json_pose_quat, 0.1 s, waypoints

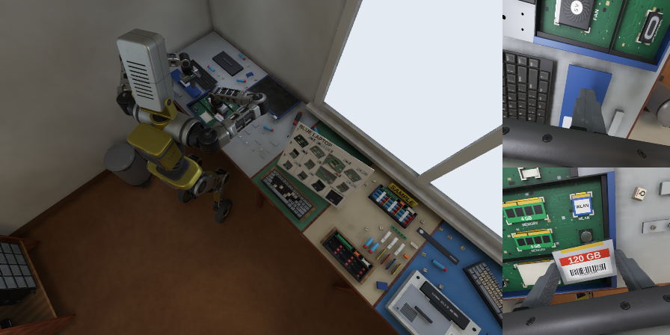R 356 -39 82, 0 0 -100, -24 -97 0, 77. L 480 249 78, 0 0 -100, -94 34 0, 0. Base. Camera -311 -647 1268, 35 22 -91, 48 -88 -2
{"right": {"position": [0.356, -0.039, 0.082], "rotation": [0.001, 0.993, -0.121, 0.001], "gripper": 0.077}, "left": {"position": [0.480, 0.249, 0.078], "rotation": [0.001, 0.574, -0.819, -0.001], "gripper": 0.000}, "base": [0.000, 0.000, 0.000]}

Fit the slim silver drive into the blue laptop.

{"right": {"position": [0.349, 0.066, 0.079], "rotation": [0.001, 0.989, -0.147, 0.001], "gripper": 0.067}, "left": {"position": [0.481, 0.249, 0.079], "rotation": [-0.002, 0.576, -0.818, -0.001]}}
